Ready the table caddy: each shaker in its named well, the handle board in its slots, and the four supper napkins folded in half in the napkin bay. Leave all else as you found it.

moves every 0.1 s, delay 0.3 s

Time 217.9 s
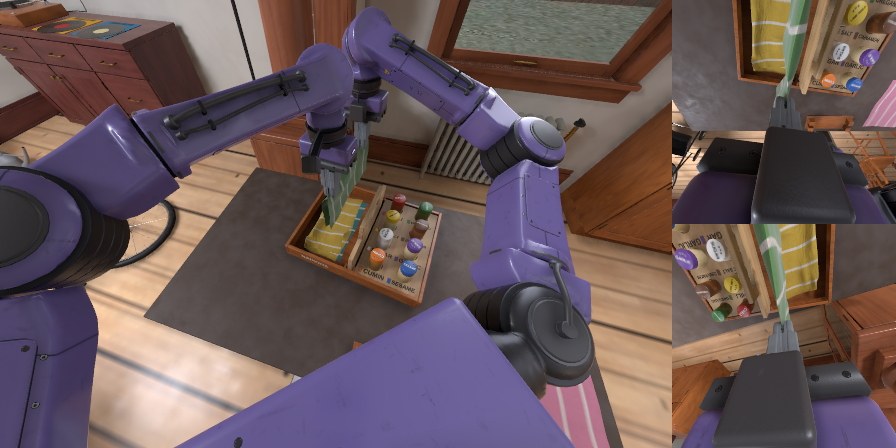C555 R515593377505600498409506541002e577562331 L497593335505600498591494459002e437540274 E475555

R511538494497499494500 L512538493497500493500
R511537494497500494500 L511536494498500493500
R510535495497500494500 L510534495498500494500
R509531495498500494500 L509531495498500495500
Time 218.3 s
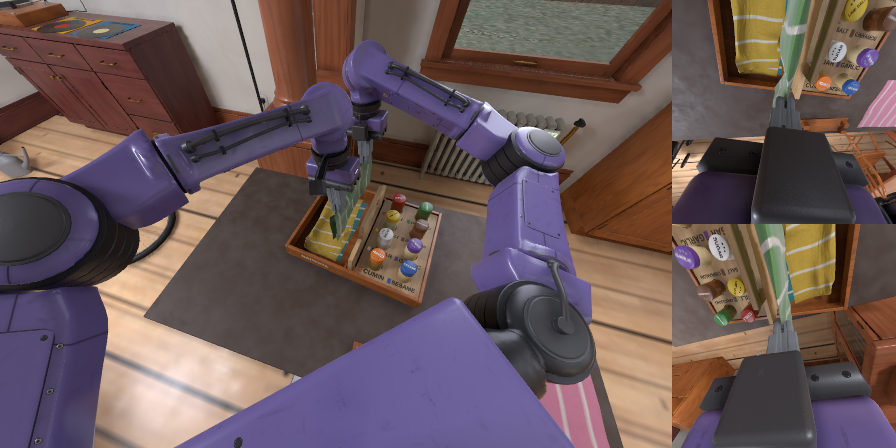C555 R519605374513599494409514540002e580568331 L501605333513599494591486461002e434547277 E475555

R508528496498500495500 L507529496498500495500e495520505
R507524497498500496500 L507525496498500496500
R506522497498500496500 L506522497498500496500
R505518498 L505517498499500497500
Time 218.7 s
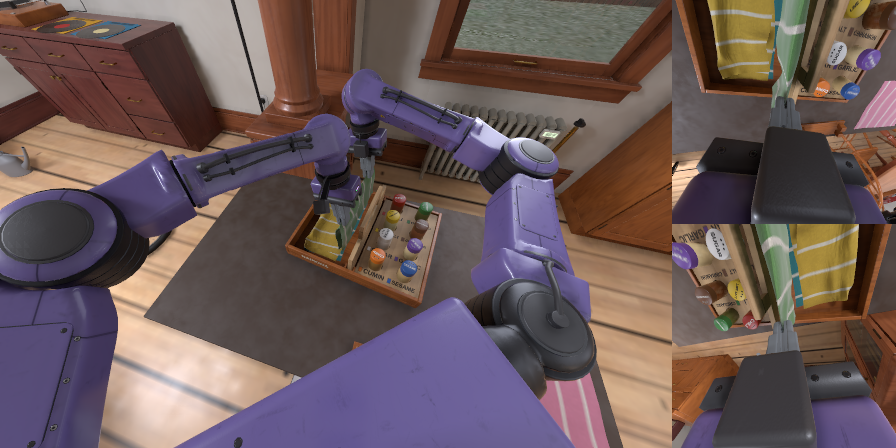C555 R522616373519598492410521539002e581571331 L504616331519598492590480461002e433553279 E475555

R504515498499500497500 L504514498499500497500
L502509499
hold
hold
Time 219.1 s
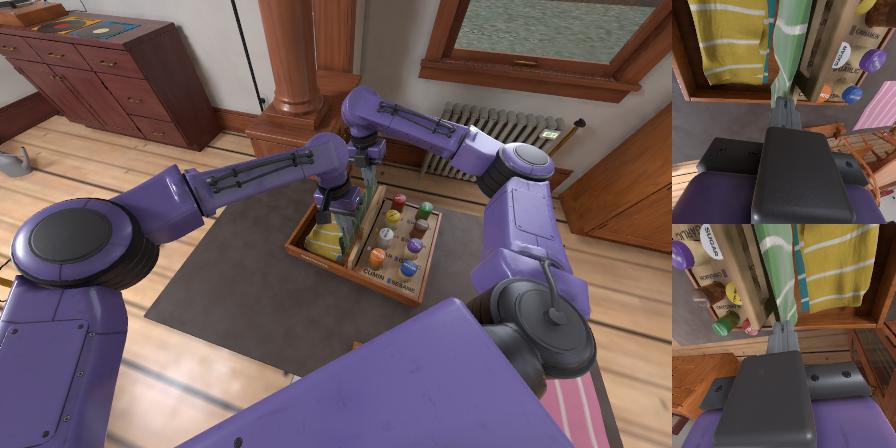C555 R524622372523597490411525539002e581573331 L506622331523597490589475461002e432557280 E475555

hold
hold
hold
hold
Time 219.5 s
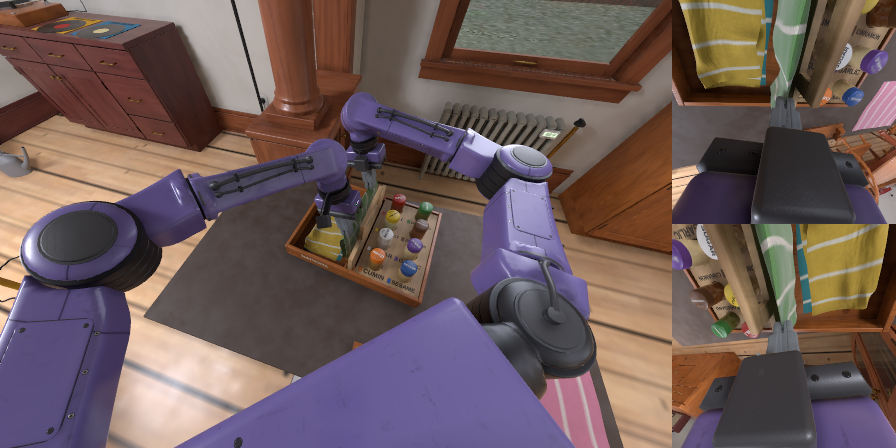C555 R525624372524597489411526539002e581574331 L506624330524597490588474461002e432558280 E475555

hold
hold
hold
hold
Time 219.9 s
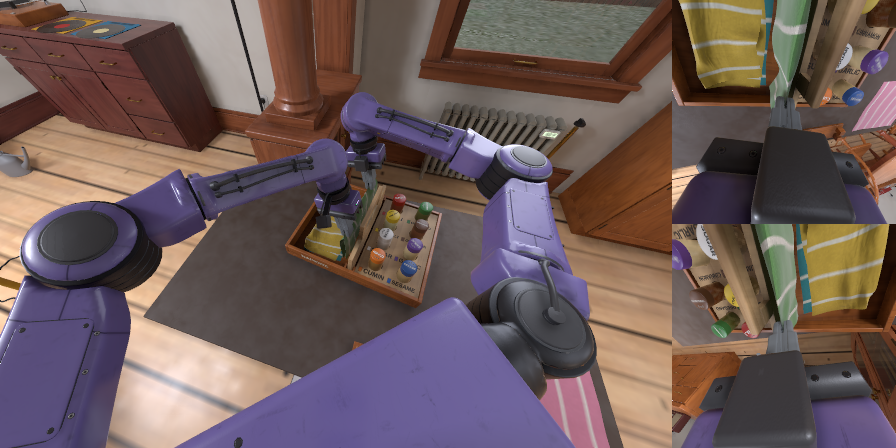C555 R525624372524597489411526539002e581574331 L506624330524597490588474461002e432558280 E475555

hold
hold
hold
hold
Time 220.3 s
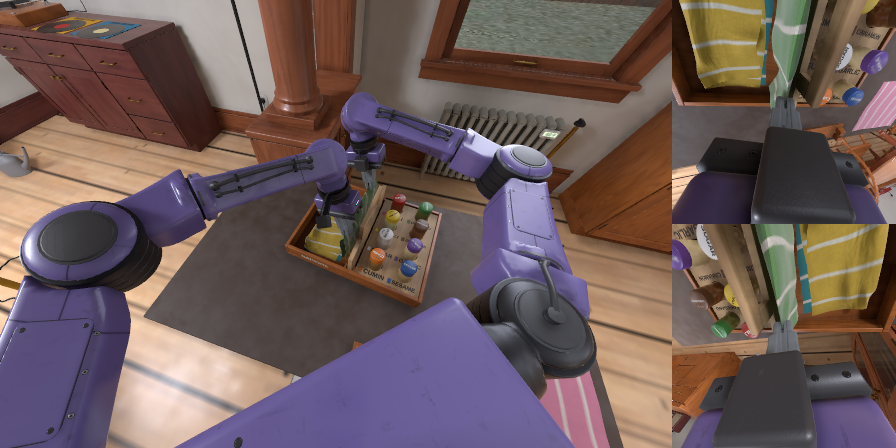C555 R524624372524597489411526539002e581574331 L506624330524597490588474461002e432558280 E475555

R497503501500500499500 L497503501
R494506502 L494506502499500499500
R490510504499500498500 L490510504499500498500
R487513506499500497500 L487513505498500497500
R485514506499500497500e478509508 L486515506498500497500
R484515507499500497500 L485515506498500497500
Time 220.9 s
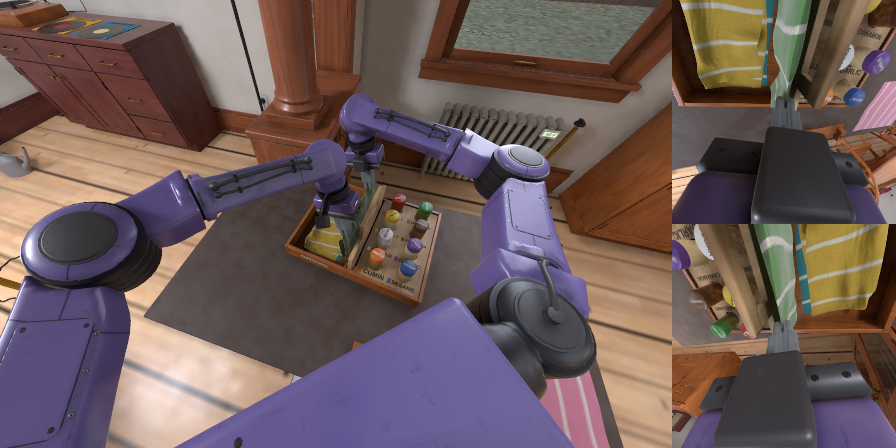C555 R524625372524596489412527539002e580574331 L505625331524596489588474461002e432558280 E475555

R485515506499500497500 L485515507499500497500
R486515506499500497500 L485515507499500497500
R485515506499500497500 L486515506499500497500
R485515506 L486515506
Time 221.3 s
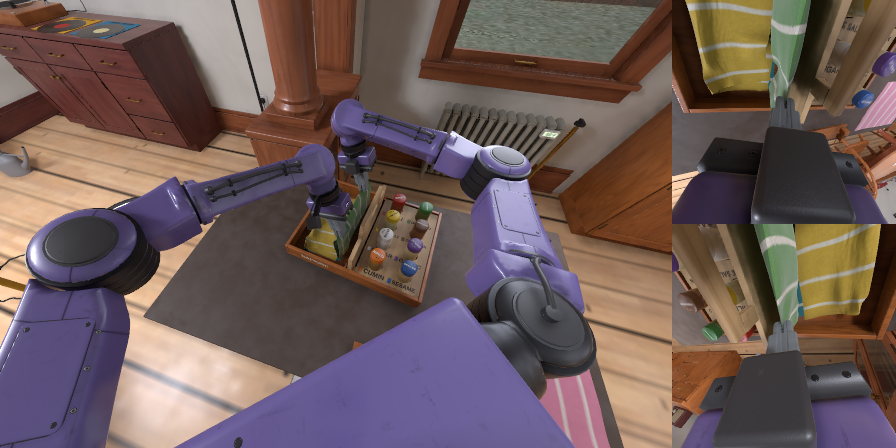C555 R519629374528595488413530538002e573577333 L501629333528595487587470462002e428562280 E475555

R485515507499500498500 L485515506499500497500
R485515507499500498500 L485515507e491515499
R485515507499500497500 L485515507499500497500
R485515506 L485515507
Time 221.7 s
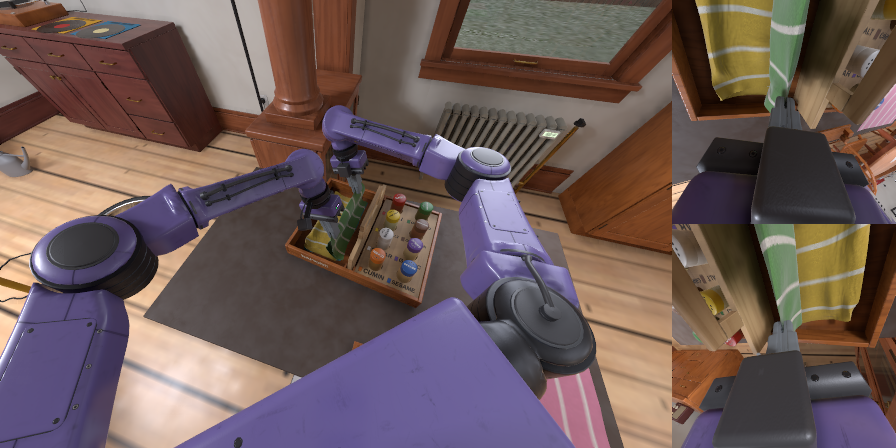C555 R515633376530594487414533538002e568578335 L497633334530594487587467462002e426565280 E475555

R485515506499499497500 L485515506499500497500
R485515506 L485515506
R485515506499500498500 L485515506499500497500
R485515507499500498500 L485515507
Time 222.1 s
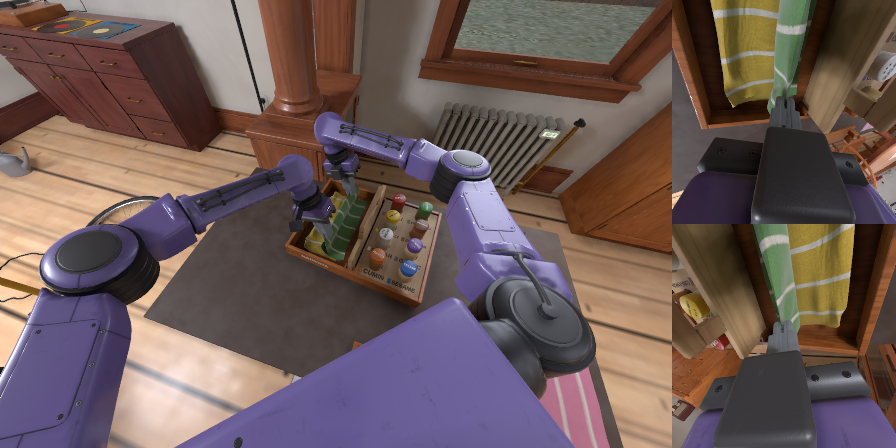C555 R510639378533593485415536538002e559581336 L492639337533593486586464463002e424570280 E475555

R485515507499500497500 L485515507498500497500
R485515507e470511497 L485515507
R486514506500500497500e469511497 L486514506499500497500
R487513506500500498500 L487513505499500498500
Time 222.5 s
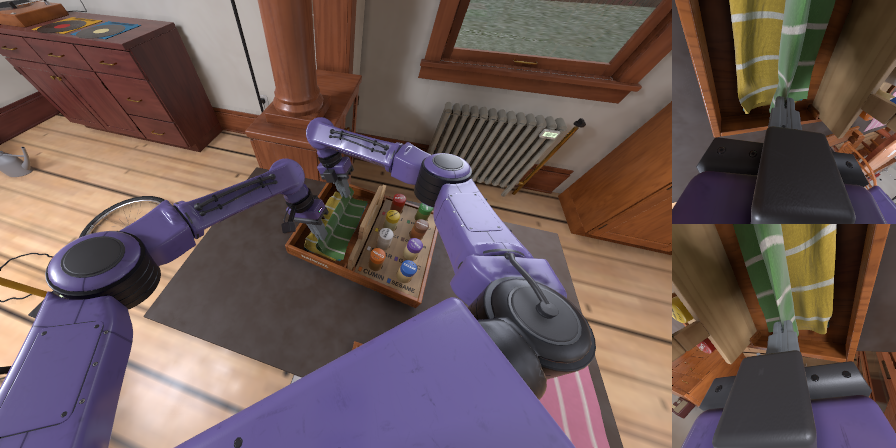C555 R505643380535592484415539537002e550583335 L487643339535592485584462463002e422574279 E475555

R489512505500500498500 L488511505
R491510503 L491510504499500499500
R494506502500500499500
L497504501500500499500
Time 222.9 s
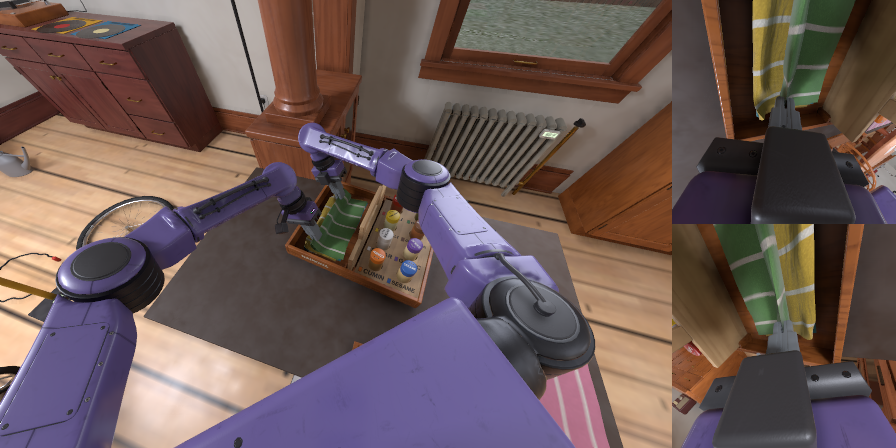C555 R502647382537591484416541537002e543585334 L484647340538591484583459463002e422577279 E475555

hold
hold
hold
hold
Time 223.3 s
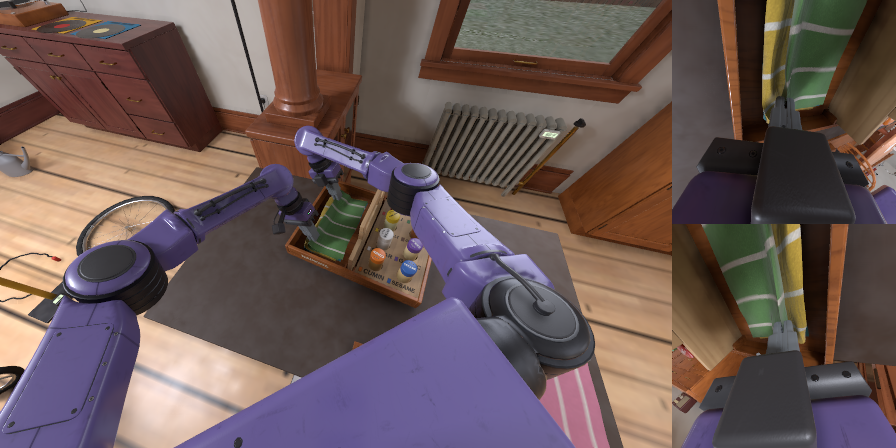C555 R500649382538591483417542536002e538587333 L482649341538591483583458464002e422578279 E475555

R497500502 L498500502
R494500504499500499500 L495499503499500500500
hold
hold
hold
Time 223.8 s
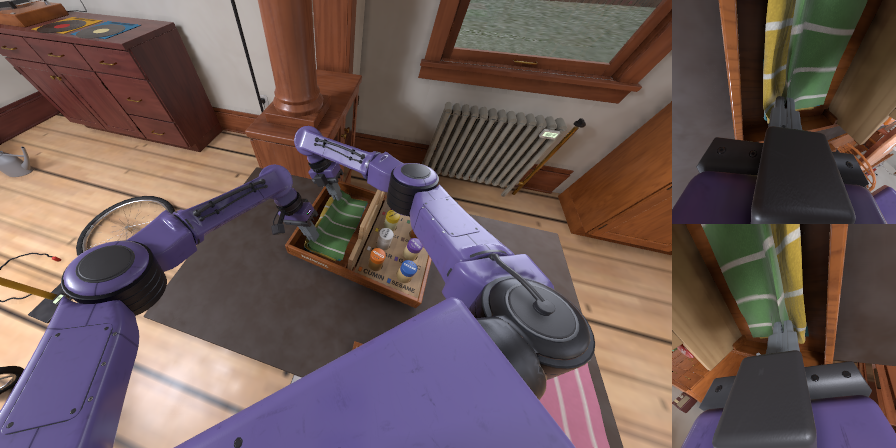C555 R500649383538591483417542537002e536587333 L481649341539591483583458464002e421579279 E475555

L500500500
hold
hold
R500500500500500500515 L499500500500500500515
